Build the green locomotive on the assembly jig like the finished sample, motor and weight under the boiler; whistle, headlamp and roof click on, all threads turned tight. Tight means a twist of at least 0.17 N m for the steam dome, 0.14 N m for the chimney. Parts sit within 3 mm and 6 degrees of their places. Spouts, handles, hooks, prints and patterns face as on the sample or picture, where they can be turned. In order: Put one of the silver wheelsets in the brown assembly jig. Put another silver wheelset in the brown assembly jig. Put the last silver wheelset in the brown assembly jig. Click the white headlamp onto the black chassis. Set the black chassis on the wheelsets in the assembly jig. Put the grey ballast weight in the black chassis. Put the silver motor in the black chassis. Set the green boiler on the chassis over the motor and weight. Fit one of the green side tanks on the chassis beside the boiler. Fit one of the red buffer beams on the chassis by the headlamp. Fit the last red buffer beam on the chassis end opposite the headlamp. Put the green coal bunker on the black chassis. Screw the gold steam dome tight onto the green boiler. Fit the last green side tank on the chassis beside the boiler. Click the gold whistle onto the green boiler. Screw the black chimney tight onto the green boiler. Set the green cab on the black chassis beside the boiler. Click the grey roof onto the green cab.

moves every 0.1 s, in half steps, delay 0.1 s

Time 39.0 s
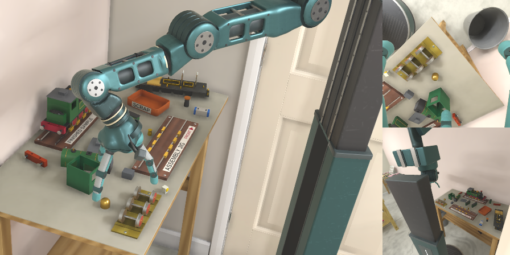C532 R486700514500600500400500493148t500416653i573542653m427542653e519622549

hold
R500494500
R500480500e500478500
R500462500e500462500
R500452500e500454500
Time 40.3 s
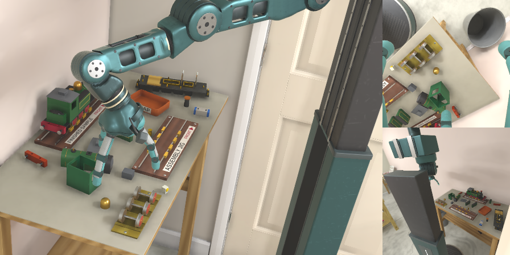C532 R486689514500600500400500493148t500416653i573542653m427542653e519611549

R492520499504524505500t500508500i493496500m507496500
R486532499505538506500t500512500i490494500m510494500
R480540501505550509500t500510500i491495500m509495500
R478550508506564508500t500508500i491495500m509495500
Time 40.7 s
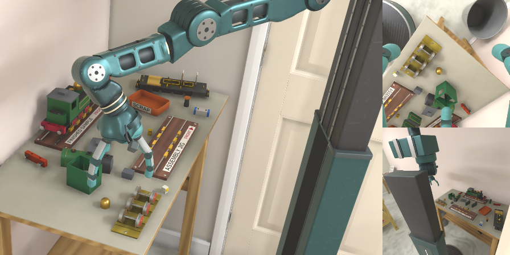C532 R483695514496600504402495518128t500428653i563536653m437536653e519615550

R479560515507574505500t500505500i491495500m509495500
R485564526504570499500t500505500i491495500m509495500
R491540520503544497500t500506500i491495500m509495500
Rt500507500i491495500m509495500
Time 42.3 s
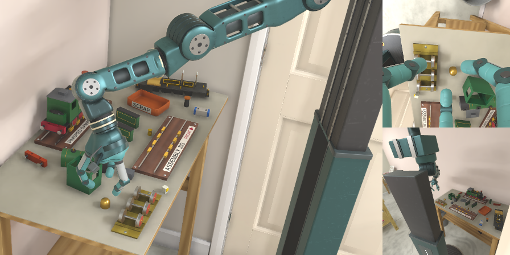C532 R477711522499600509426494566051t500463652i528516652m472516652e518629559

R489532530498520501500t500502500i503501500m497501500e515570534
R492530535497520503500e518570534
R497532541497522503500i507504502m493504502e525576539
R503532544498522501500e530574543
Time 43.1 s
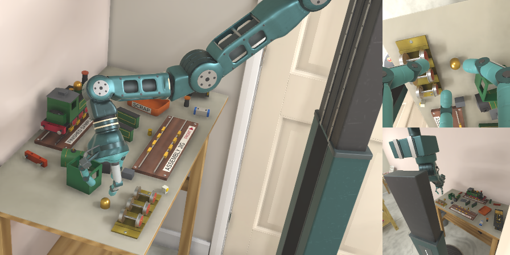C532 R478723538500600505449496586053t500465652i530517652m470517652e531659575

R533514550497520500500
R537510548496520501500
R540506545498518501500
R540504542498518501500
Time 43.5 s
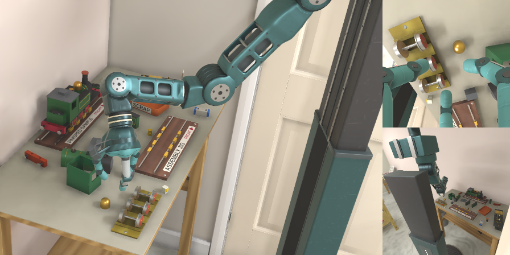C532 R486726548500600502462498592053t500465652i530517652m470517652e542670583

R539500535497516500500
R537500532497514500500
R533498527499512498500
R529498523500510500500
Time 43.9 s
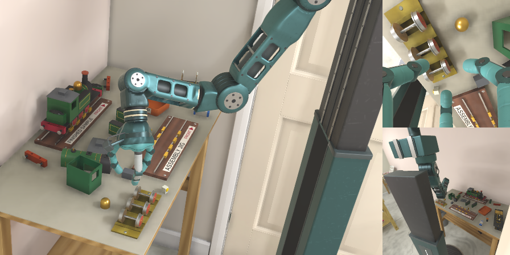C532 R494725555500600501472500596053t500465652i530517652m470517652e552677588

R524496517500506500500
R517498512500504500500
R508498506
hold
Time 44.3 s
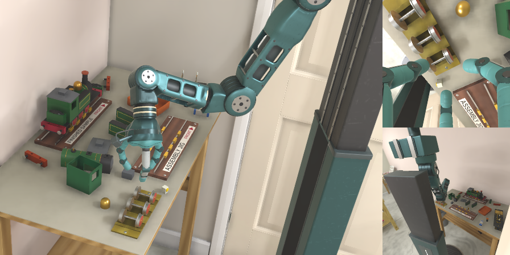C532 R497725558500600500475500597053t500465652i530517652m470517652e556679590

R500500500
hold
hold
R500516500497500500500
R500532500494502499500
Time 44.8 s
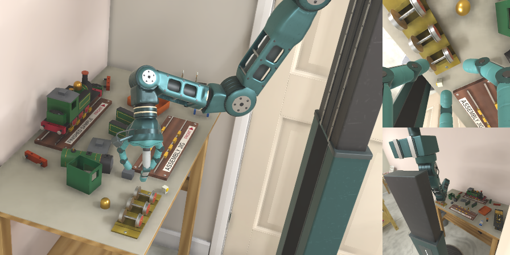C532 R497726558500600500475500597053t500465652i530517652m470517652e556679590

R500542500
R500542500500500500500
R500538500503498500500
R500528500504498502500
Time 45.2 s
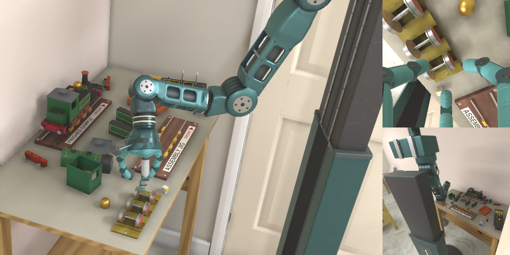C532 R497734558500600499476501597053t500465652i530517652m470517652e557679591

R500514500
hold
hold
R501518502t500502500i498499500m502499500
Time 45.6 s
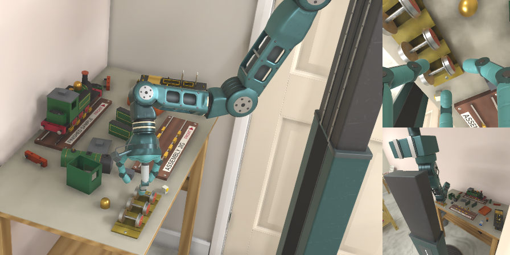C532 R497736558500600500475500597053t500465652i530517652m470517652e557680590

R501536502t500504500i496498500m504498500
R501538502
R500526500t500504500i496498500m504498500
R500516500t500504500i496498500m504498500
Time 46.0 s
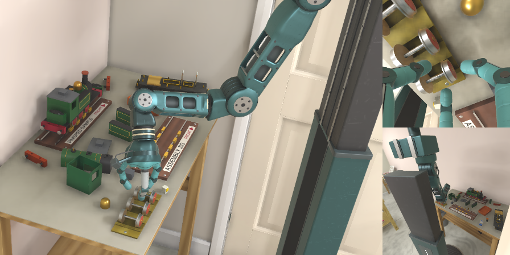C532 R498743558500600500475500597045t500469652i527515652m474515652e557680591

R500510500t500504500i496498500m504498500
Rt500504500i496498500m504498500
Rt500504500i496498500m504498500
R500500500t500504500i496498500m504498500
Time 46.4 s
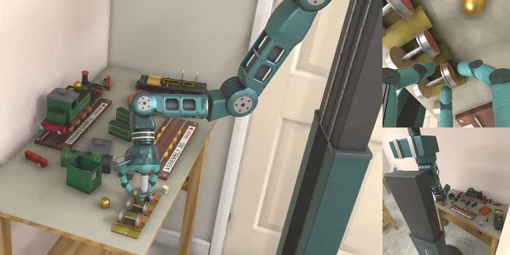C532 R498744558500600500475500597034t500474652i522513652m478513652e557679590

Rt500504500i496498500m504498500
Rt500504500i496498500m504498500
Rt500504500i496498500m504498500
Rt500504500i496498500m504498500
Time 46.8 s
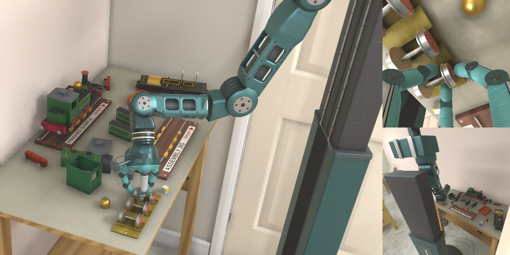C532 R498744558500600500475500597024t500479652i518510652m483510652e557680591

Rt500504500i496497500m504497500
Rt500504500i496497500m504497500
Rt500504501i495497500m504497500
Rt500504501i499500500m502499500
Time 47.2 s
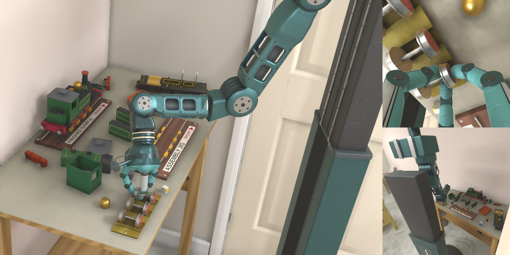C532 R498744558500600500475500597015t500484653i514508653m486508653e557680591

Rt500505500m500500499
Rt500507499m500500499
Rt500504497i493496496m506496497
Rt500508495i484491492m514492493
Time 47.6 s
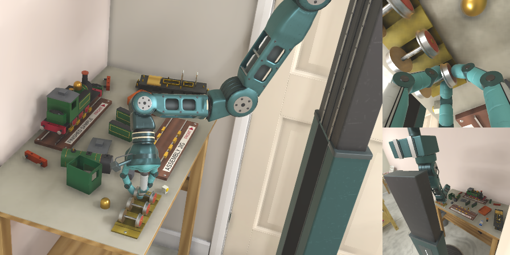C532 R498744558500600500475500597012t500488653i514508653m487507652e557680591

Rt500513492i478488487m519489489
Rt500510495i482490490m513493493
hold
Rm511494494
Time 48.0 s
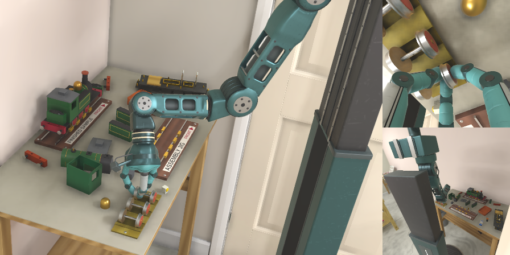C532 R498744558500600500475500597008t500489652i513508653m490506651e557680591

hold
Rm512494493
R500498500
R500488500m512495493
R503478500500496500500m512495494
R507478496505484506500m512495494
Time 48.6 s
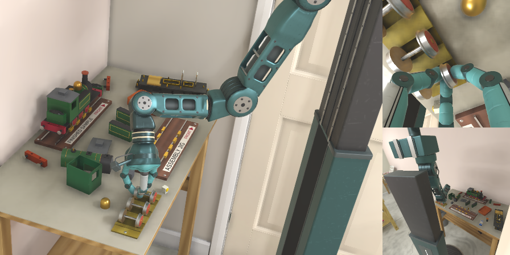C532 R498743558499600500475500597009t500489652i513508653m490506651e557680591

R516482494509470511500t501509496m512495494
R525482490514454517500t501511495i481488489m514494492
R531482487517444520500t501512494i479487487m516493490
R538484487519436523500t501514493i477486485m518492489
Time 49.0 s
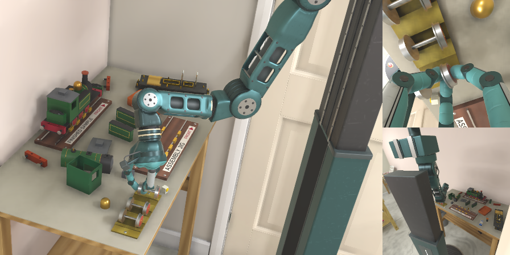C532 R501739557489599506452490587008t500489652i513508653m490506651e562681589

R544488487520432525500t501513493i477486485m518492489
R549492491520430525500t501513493i478486486m518493489
R549496493520428525500t501513493i478486486m518493489
R548500499520428525500t501513493i478486486m518493489
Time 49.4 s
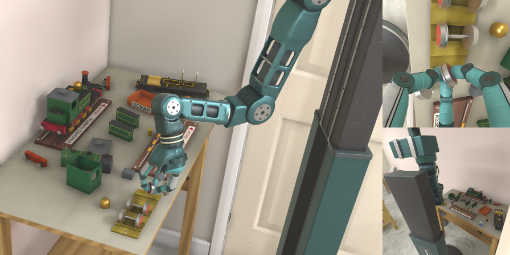C532 R509736555468594509421468552008t500489652i513508653m491505651e574684590

R549504503522428523500t501513493i478486486m518493489
R550506511523428522500t501513493i478486486m518493489
R551506515525428521500t501513493i478486486m518494489
R552506519526428515500t501510494i481488488m515495491
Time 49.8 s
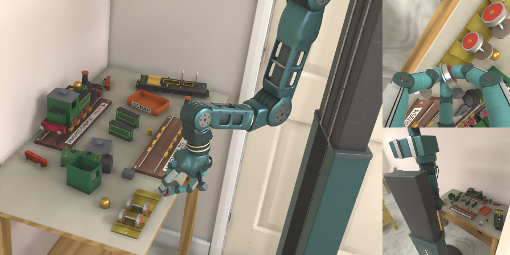C532 R519737556449586502414449501008t500489652i513508653m491505651e586686596

R553506524526428512500t501508496i484489491m512497494
R554506528528428508500t501509495i483488489m513497493
R555506530531428506500t501508496i481488488m512498494
R555504532531426503500t501510495i479486487m514496493
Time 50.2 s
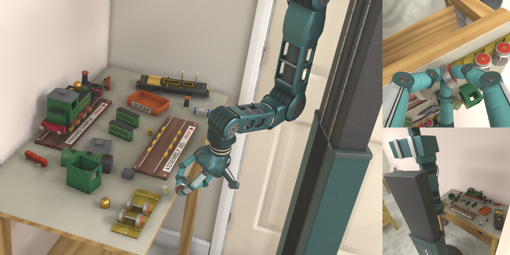C532 R530738560444582490431447450008t500489652i513508653m491505651e596685606

R556504534531426500500t501511494i478485485m517495491
R556504534530428496500t502513493i477485484m519494489
R555502535532428495500t502513493i478486485m518495489
R555502538531428493500t502513493i478485485m518495489
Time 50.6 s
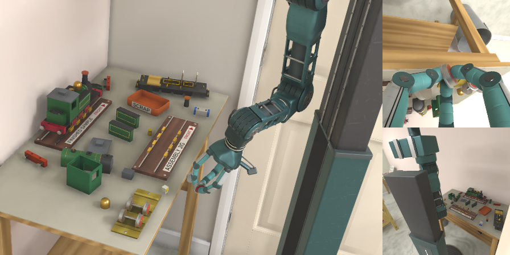C532 R542739567453586481468463413008t500489652i513508653m491505651e602683618

R555500538531428490500t502512493i478485485m518495490
R555500538530428489500t502512493i478485485m518495490
R552498538530428489500t502512493i478485485m518495490
R549496537530428486500t502512493i478485485m518496490
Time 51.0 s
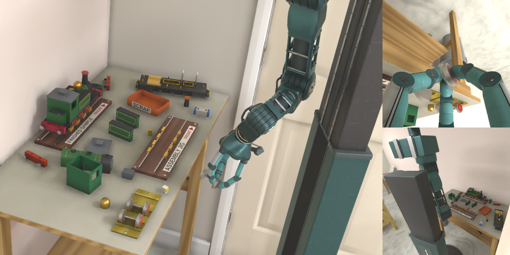C532 R555739576472594480522486403008t500489652i513508653m491505651e604679629

R548496536529430484500t502512493i478485485m518496490
R544496534524436485500t502512494i478485485m518496491
R538496531523440487500t502512494i478485485m517496491
R532494526520448486500t502512494i478485485m517496491
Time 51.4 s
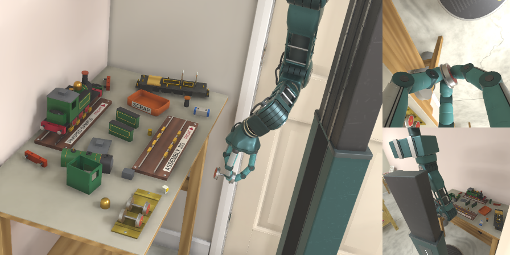C532 R565738583490599489563498423008t500489652i513508653m491505651e601675638

R526496522517454489500t502512494i478485485m518496491
R522496518512462490500t502512494i478485485m518496491
R517496514511470491500t502512494i478485485m518497491
R513496510508478494500t502512493i478485484m517497490
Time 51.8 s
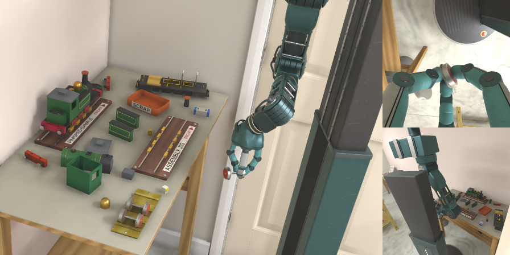C532 R570737587499600498582499443008t500489652i513508653m491505651e598673643

R509498508506482495500t502512493i478485484m517497490
Rt502512494i478485485m517497491
R501500502t502512494i478485485m517497491
Rt502512494i478484485m518497491
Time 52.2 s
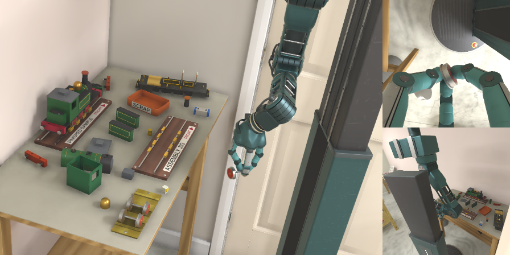C532 R571737589502600501587499450008t500489652i513508653m491505651e597672644

Rt502512494i478484485m518497491
Rt502512494i478484485m518498491
Rt502512494i478484485m518498491 B503500494
Rt502512494i478484485m518498491 B508500484
Rt502512494i478484485m518498491 B515500471
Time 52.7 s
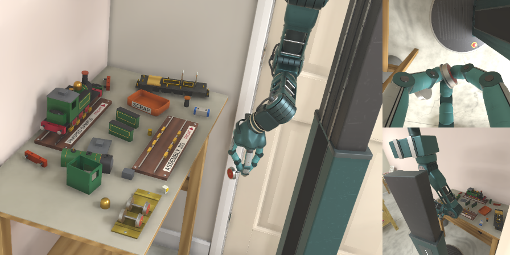C532 R570737589502600501586499449008t500489652i513508653m491505651e597672644

Rt502512494i478484485m518498491 B521499460
Rt502512493i478484484m518498491 B526499449
Rt502512493i478484484m518498491 B531498440
Rt502511493i478484484m518499491 B535498433
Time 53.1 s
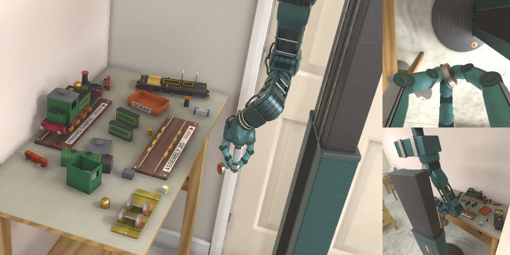C532 R560737593502600501579499439008t500489652i513508653m491505651e593672645

Rt502511494i478484485m518499491 B538497426
Rt501507496i484487489m512501495 B540497422
Rt501507496i484487489m512501495 B542497419
Rt501507496i484486489m512501495 B543497419
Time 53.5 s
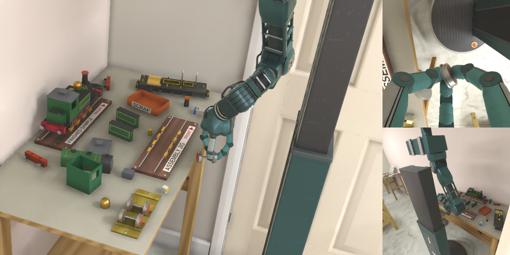C532 R544737604502600500564499423008t500489652i513508653m490506651e587672648

Rt501509496i481485487m513500494 B542497418
R501500502t501510495i479484485m516499493 B541497420
Rt501512494i478483484m518498491 B539497425
Rt502512493i479483484m519498490 B536497431
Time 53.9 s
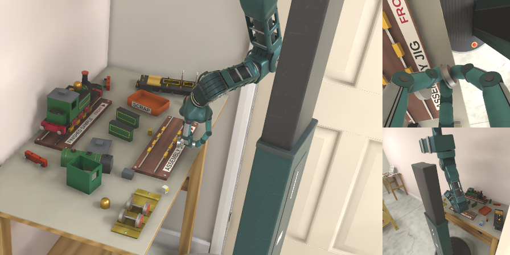C532 R529737620502600500545499411008t500489652i513508653m490506651e581672653

Rt502512493i479483484m518498490 B532498439
Rt502512494i479483484m518498491 B527498449
Rt502512494i479483484m518498491 B522499458
Rt502512494i479483484m518499491 B517499468
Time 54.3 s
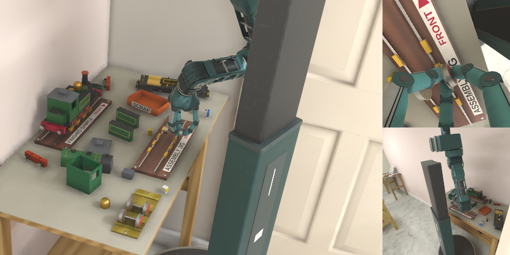C532 R521737634502600499529499404008t500489652i513508652m491505651e578672656

Rt502512494i479483484m518499491 B511499480
Rt502512494i479483484m518499491
Rt502512494i479483484m518499491
Rt502512494i479483484m518499492
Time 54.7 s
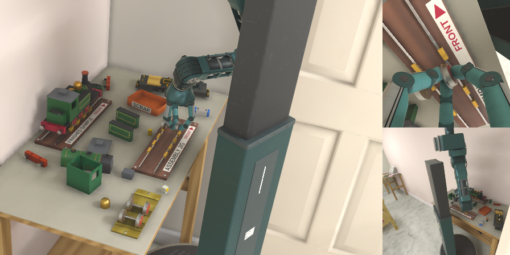C532 R519737638502600499524499403008t500489652i513508652m491505651e577672657

Rt502511494i479483484m518499492
Rt502511494i479483484m518499492
Rt502511494i479483484m518499491
Rt502511494i479483484m518500491
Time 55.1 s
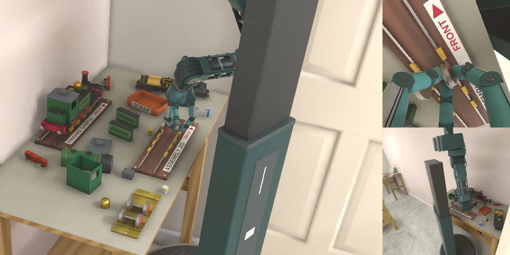C532 R520737638502600499524499403008t500489652i513508652m491505651e578672657

Rt502511494i479482484m518500491
Rt502511494i479482484m518500491
Rt502511494i479482484m518500492
Rt502511494i479482484m518500492
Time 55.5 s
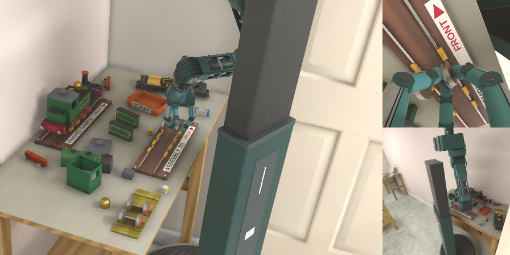C532 R520737638502600499524499403008t500489652i513508652m491505651e578672657

R498502501t502511494i479482484m518500492 B500500500
R497506500500498500500t502511494i479482484m518500491
R497506500t502511494i479482484m518500491
Rt502511494i479482484m518500492
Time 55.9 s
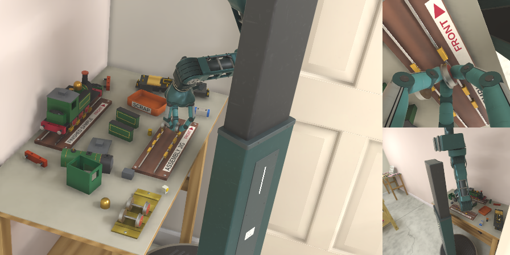C532 R519738638502600499525499403008t500489652i513508652m491505651e577672657

Rt502511494i479482484m518500492
Rt502511494i479482484m518500492
Rt502511494i479482484m518500492
R498504501t502511494i479482484m518500492
R498510501t502511494i479482484m518500492
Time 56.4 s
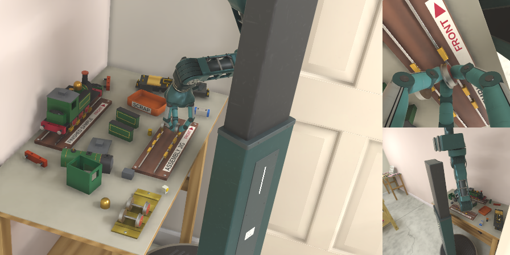C532 R519738638502600499525499403008t500489652i513508652m491505651e578673657

R498514501t502511494i479482484m518500492
R500514500501500502500t502511494i479482484m518500492
R499512498t502511494i479482484m518500492
R500510500t502511494i479481484m518501492
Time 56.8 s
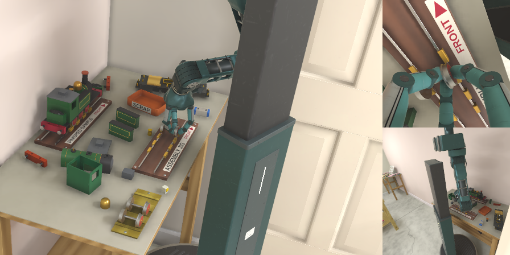C532 R519741638501600500525500403008t500489652i513508652m491505651e577673657

Rt502511494i479481484m518501492
Rt502511494i479481484m518501492
Rt502511494i479481484m518501492
Rt502511494i479481484m518501492
Rt502511494i479481484m518501492
Rt501506497i489490493m508499496
Rt500499500i499500500m501500500
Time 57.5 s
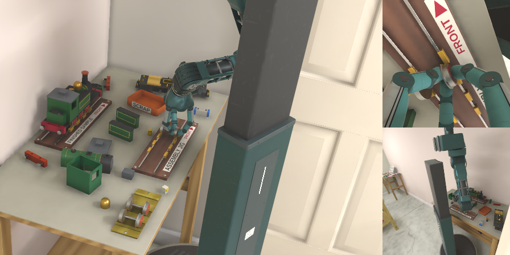C532 R519742638501600500525500403009t500489652i513508653m490506651e577673657

R500500500i501500500m499500500
Rt500499500i501501500m499501500
R500498500t500498500m498501500
R500496500t500497500i501501500m497501500
R500490500t500489500i507504499m491505500
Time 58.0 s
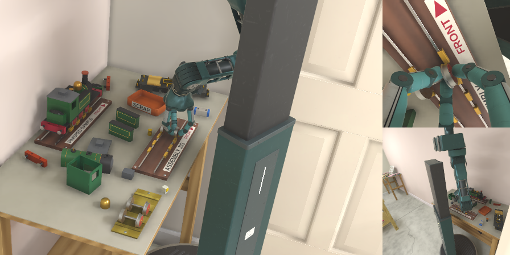C532 R519741638501600500525500403013t500487652i516509653m489507652e577673657

R500480500t500485501i512507499m487508501
R498468491499494498500t500482501i514508500m484509501
R492456478496482498500t500487500m488507501
R482452456494470499500i505503500
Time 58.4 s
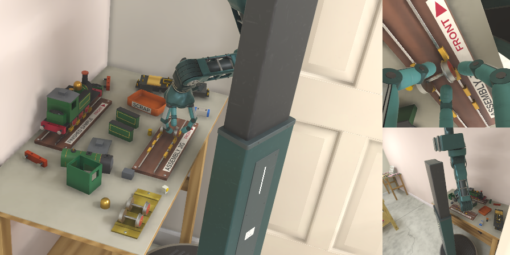C532 R519736637502600499528499404045t500469653i528516653m474515652e576673659

R473456432492458499500
R468464410490452498500
R466474396489452499500
R465484389489456499500
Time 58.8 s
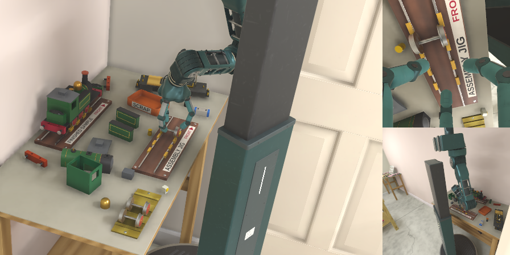C532 R513728622503600494555493417054t500465652i531518653m470517653e561678660

R467492387490460500500
R468498386493464504500
R471500386494466505500
R471502386497470505500
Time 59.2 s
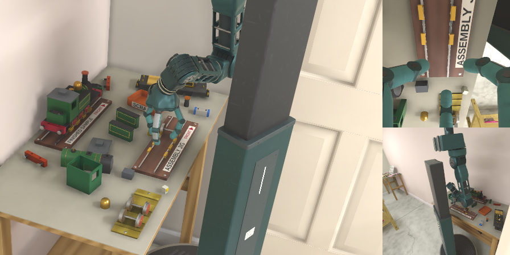C532 R506726598504599490576490436054t500465652i531518653m470517653e547684647

R471504386498472504500
R474506387499474506500
R475508388499476506500
R478510394502480506500
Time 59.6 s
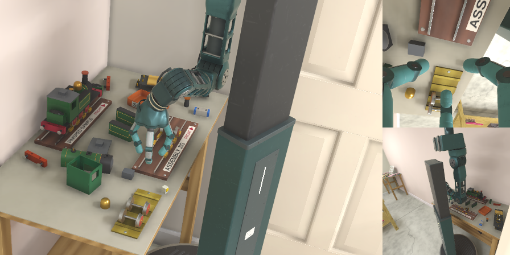C532 R500727575503599490588493453054t500465652i531518653m470517653e538686629

R480512403504482505500
R483514413504482505500
R485518425505484503500
R488520438507486502500
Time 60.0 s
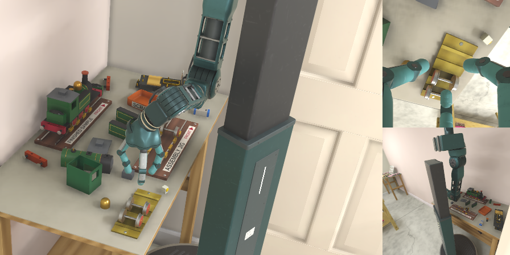C532 R496730555501600494594497465054t500465652i531518653m470517653e533683612

R491520451507488502500
R493520467507490502500
R496520480504494502500
R498514491
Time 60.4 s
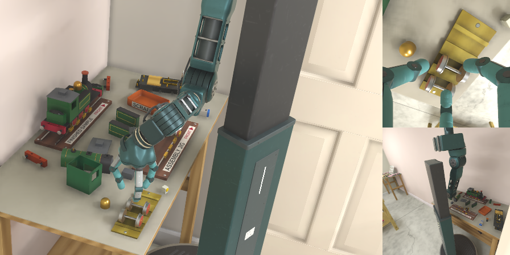C532 R494735546500600500596500472054t500465652i531518653m470517653e531681604

hold
R500502500500500500500
hold
hold
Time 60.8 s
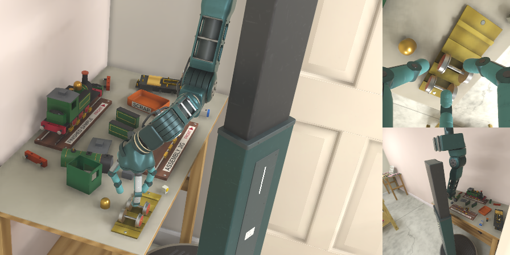C532 R494736545500600500596500473054t500465652i531518653m470517653e530681604

R500518503t500505500i496497500m505497500
R500536503
R500538503t500505500i496497500m505497500
R500526500t500505500i496497500m505497500
